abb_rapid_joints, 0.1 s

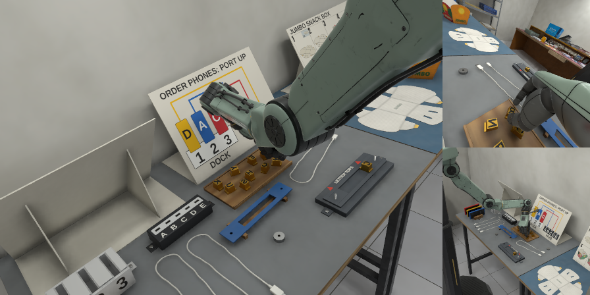R joints 32 33 50 -35 -104 137, 466 -403 50, 1 -21 -98, -97 -22 3, 10, tips 20 35 149, 20 77 150, 8 53 90, -13 49 80. Torso joints 752. Base. Camera 115 357 660, 48 -68 -56, -86 -49 -14
MoveAbsJ [31.7,32.9,49.9,-35.2,-103.5,137.2], vmax, fine, tool0;
g_MoveTo 10.4;
Set_thumb [19.5,35.5,148.5];
Set_index [20.5,77.4,150.3];
Set_middle [8.2,52.6,89.7];
Set_ring [-13.3,48.6,79.7];
Set_torso [752.0];
Set_base [0.0,0.0,0.0];

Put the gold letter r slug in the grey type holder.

MoveAbsJ [31.8,33.5,47.0,-34.9,-101.5,138.5], vmax, fine, tool0;
g_MoveTo 10.7;
Set_thumb [19.6,35.6,148.5];
Set_index [20.2,77.2,150.2];
Set_middle [7.4,52.4,89.5];
Set_ring [-13.3,48.4,79.3];
Set_base [-0.1,0.0,0.0];
